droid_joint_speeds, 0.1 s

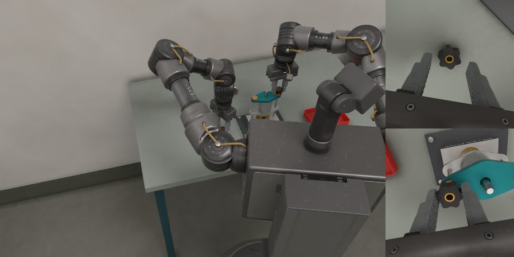R joints 118 -11 -110 73 -73 33 150, 529 49 196, 0 0 -100, -39 92 0, 32. L joints 110 36 -125 121 -62 2 126, 450 266 47, 0 0 -100, -70 -72 0, 48. Torso joints 683. Base. Camera -578 223 1172, 66 11 -74, 12 -99 -4

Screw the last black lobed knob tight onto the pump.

[0.00, 0.00, 0.00, 0.00, 0.00, 0.00, 0.00, 0.59, 0.00, 0.00, 0.00, 0.00, 0.00, 0.00, 0.00, 0.57, 0.000, 0.000, 0.000, 0.00]
